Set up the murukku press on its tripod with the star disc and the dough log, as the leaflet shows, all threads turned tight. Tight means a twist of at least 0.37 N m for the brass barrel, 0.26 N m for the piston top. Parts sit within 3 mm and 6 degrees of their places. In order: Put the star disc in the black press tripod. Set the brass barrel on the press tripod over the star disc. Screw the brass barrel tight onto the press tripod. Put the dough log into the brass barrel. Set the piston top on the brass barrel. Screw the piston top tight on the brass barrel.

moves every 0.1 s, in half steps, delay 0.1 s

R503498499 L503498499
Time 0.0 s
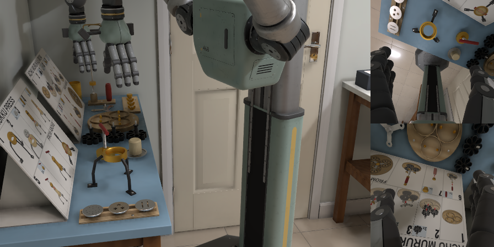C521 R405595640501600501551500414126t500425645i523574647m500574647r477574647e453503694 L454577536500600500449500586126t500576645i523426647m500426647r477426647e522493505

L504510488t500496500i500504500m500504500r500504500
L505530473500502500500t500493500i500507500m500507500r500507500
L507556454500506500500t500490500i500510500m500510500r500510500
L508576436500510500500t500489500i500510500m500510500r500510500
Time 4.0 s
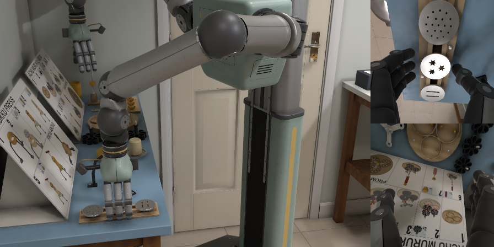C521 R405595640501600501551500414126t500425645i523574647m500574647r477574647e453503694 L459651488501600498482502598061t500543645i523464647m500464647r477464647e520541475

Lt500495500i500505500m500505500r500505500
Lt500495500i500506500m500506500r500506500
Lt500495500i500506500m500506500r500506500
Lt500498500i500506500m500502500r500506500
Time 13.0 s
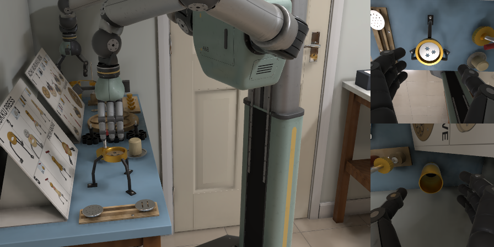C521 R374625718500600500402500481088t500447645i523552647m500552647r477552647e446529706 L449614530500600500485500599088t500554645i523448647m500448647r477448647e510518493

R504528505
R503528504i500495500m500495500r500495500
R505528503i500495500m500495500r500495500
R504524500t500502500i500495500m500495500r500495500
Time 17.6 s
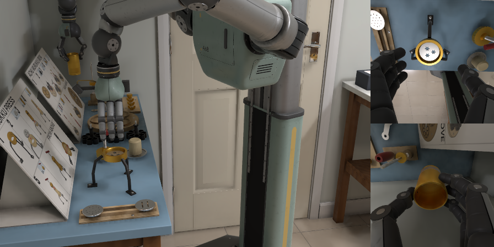C521 R375603717500600500402500478046t500465645i523519647m500529646r477518647e450516702 L449614530500600500485500599088t500554645i523448647m500448647r477448647e510518493

R513432484502424501500
R517452482502408501500
R518468476500400500500
R524484465500398500500
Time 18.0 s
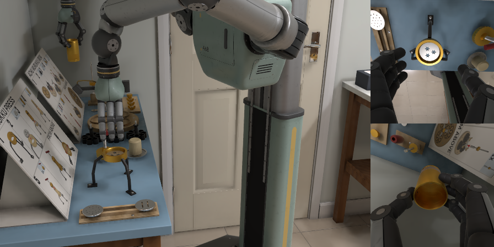C521 R377589714500600500427500432046t500465645i523519647m500529646r477518647e453505697 L449614530500600500485500599088t500554645i523448647m500448647r477448647e510518493

R529492454502396501500
R539494444502398501500
R545494433500396500500e533470498
R545496433500398500500e528486511
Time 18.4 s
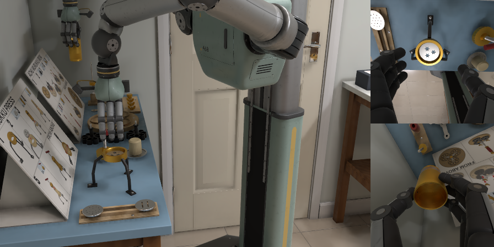C521 R383588705500600500495500400046t500465645i523519647m500529646r477518647e460497694 L449614530500600500485500599088t500554645i523448647m500448647r477448647e510518493

R541498438500398500500e522500519
R533500447500396500500e513506518
R527504458500398500500e507508517 L503498499
R523518467500398500500e500506509
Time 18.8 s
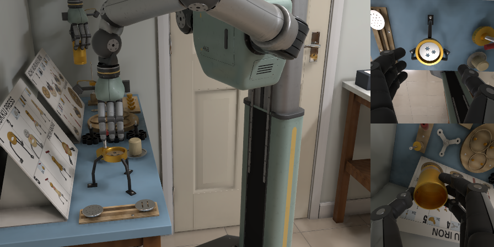C521 R391588691500600500567500426046t500465645i523519647m500529646r477518647e466495698 L450614530500600500485500599088t500554645i523448647m500448647r477448647e510518493

R518532476500398500500
R513540484502402501500
R507542490502414501500
R506536494500438500500
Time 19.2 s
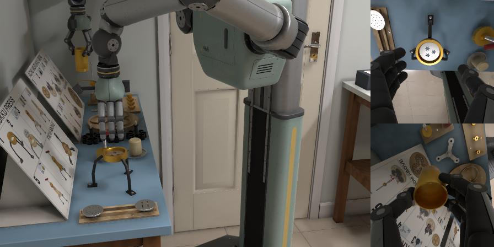C521 R394595686500600500600500492046t500465645i523519647m500529646r477518647e466495699 L449614530500600500485500599088t500554645i523448647m500448647r477448647e510518493

R504526500499462502500
R504510500
R504498500500496500500
hold
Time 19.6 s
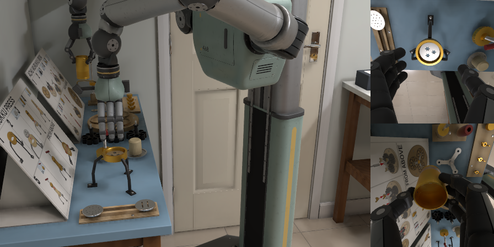C521 R395602685500600500597500525046t500465645i523519647m500529646r477518647e465496699 L449614530500600500485500599088t500554645i523448647m500448647r477448647e510518493

hold
B500501501
B500507507
B499517516
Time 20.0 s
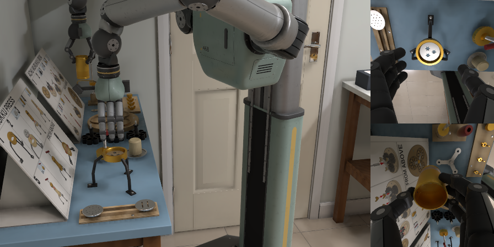C521 R394601685500600500597500525046t500465645i523519647m500529646r477518647e465496698 L450614530500600500485500599088t500554645i523448647m500448647r477448647e510518493

B498529526
B498539535
B498548543
B496555550
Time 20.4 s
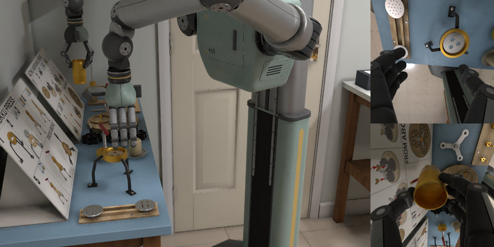C521 R395602665500600500595500532046t500465645i523519647m500529646r477518647e465496682 L462614513500600500478500598088t500554645i523448647m500448647r477448647e525518480

B495560556
B495564559
R505496503 B495566561
B494565561
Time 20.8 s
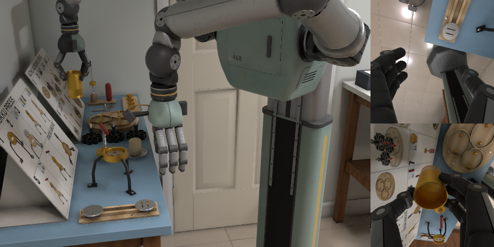C521 R403601617500600500588500547046t500465645i523519647m500529646r477518647e469496646 L494614479500600500462500593088t500554645i523448647m500448647r477448647e561518457

B494563559
B495561557
B496555551
B497547544
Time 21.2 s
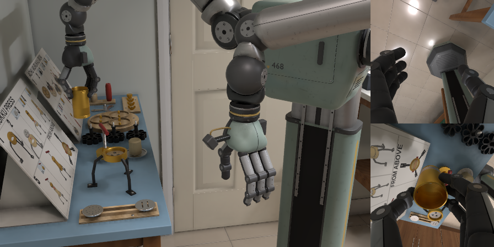C521 R422601567500600500578500562046t500465645i523519647m500529646r477518647e480496608 L535614448500600500446500584088t500554645i523448647m500448647r477448647e605518439

B498539536
B499530527
B499519518
B500508508
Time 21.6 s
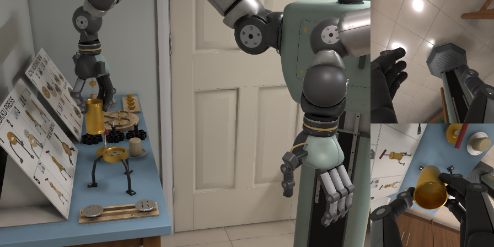C521 R438601538500600501571500571046t500465645i523519647m500529646r477518647e491496585 L564614432499600500437499578088t500554645i523448647m500448647r477448647e634518431

hold
hold
hold
hold
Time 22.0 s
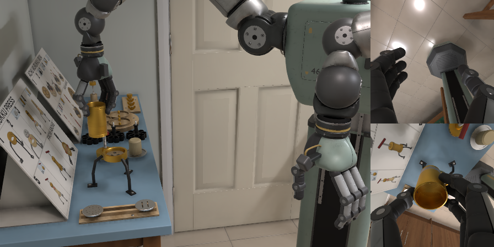C521 R439602535500600500570500572046t500465645i523519647m500529646r477518647e492496582 L566614431500600500436500577088t500554645i523448647m500448647r477448647e637518431

hold
hold
hold
hold
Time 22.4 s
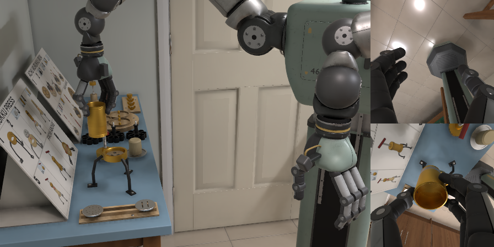C521 R439601535500600500570500572046t500465645i523519647m500529646r477518647e492496582 L567614431500600500436500577088t500554645i523448647m500448647r477448647e637518430

R506498501500496500500
R513500498500486500500
R518500496499464502500e494508506
R521502495499440502500e495506504
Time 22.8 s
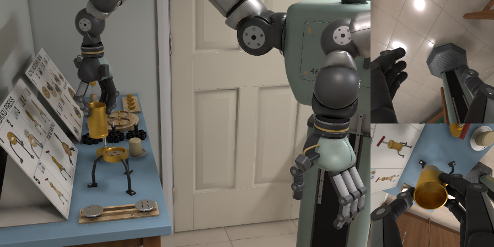C521 R440602535500600500566499575046t500465645i523519647m500529646r477518647e492496582 L566614431500600500436500577088t500554645i523448647m500448647r477448647e637518430

R523504495500418500500e497504501
R524506493500404500500e499500497
R526506494499396502500e498502499
R523504495499396502500e498500499
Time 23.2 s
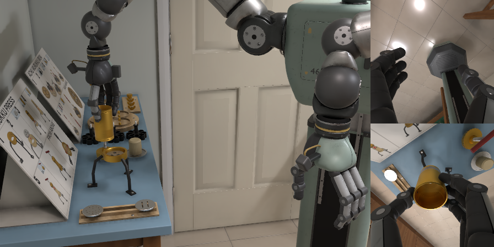C521 R444604533500600500515500599046t500465645i523519647m500529646r477518647e492497584 L567614431500600500436500577088t500554645i523448647m500448647r477448647e637518430

R521504495500396500500e496504500
R518506496500398500500e496504495
R514510499499402502500e501496489
R510510499499410502500e503490481
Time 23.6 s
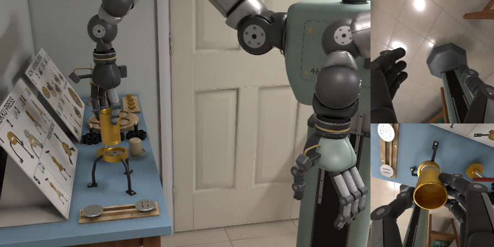C521 R448606532500600500441500580046t500465645i523519647m500529646r477518647e492497585 L567614431500600500436500577088t500554645i523448647m500448647r477448647e637518430

R507508499500432500500
R506506501500458500500
R504502502500480500500
hold
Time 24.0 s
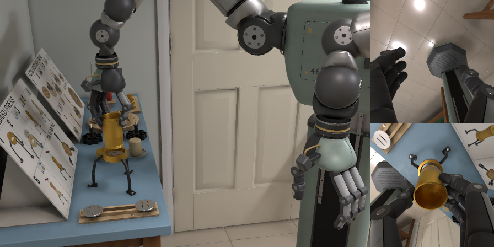C521 R449608531500600500409500540046t500465645i523519647m500529646r477518647e493495582 L567614431500600500436500577088t500554645i523448647m500448647r477448647e637518430

hold
R502496501499500502500
hold
R504496500
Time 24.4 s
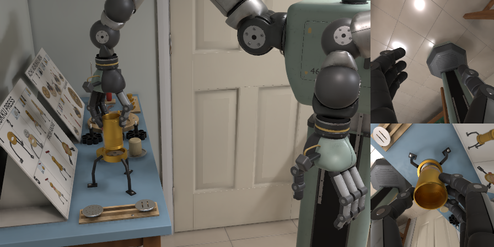C521 R449609532500600500407500538046t500465645i523519647m500529646r477518647e493495582 L567614431500600500436500577088t500554645i523448647m500448647r477448647e637518430

hold
R504500500
R506504501501500503500
R506506501
R504506500
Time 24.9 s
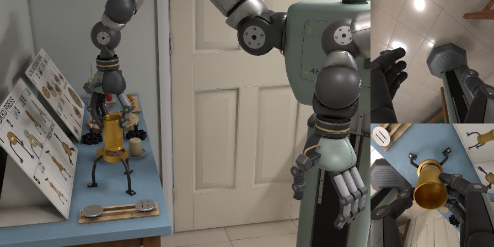C521 R449610531499600500407499538046t500465645i523519647m500529646r477518647e493495582 L567614431500600500436500577088t500554645i523448647m500448647r477448647e637518430

R504506500
R504506502
R504506502
R504506502
